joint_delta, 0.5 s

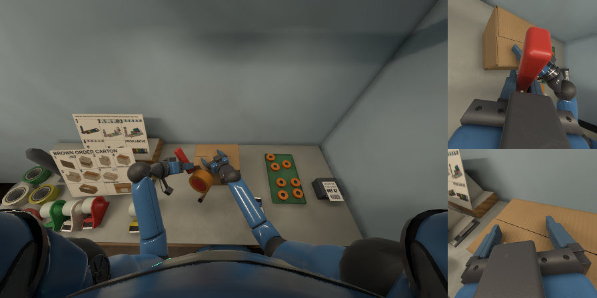R joints -27 4 93 11 -29 -12, 592 74 211, 78 51 -37, 55 -84 0, 94. L joints 15 -4 131 42 -97 0, 470 166 302, 52 -55 -66, -20 -82 54, 26. Torso joints 845. Base. Head 0 52. Camera 103 0 904, 62 0 -79, 0 -100 0

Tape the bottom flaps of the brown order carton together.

R500502488499492502500 L496520507494491504474 B500500500
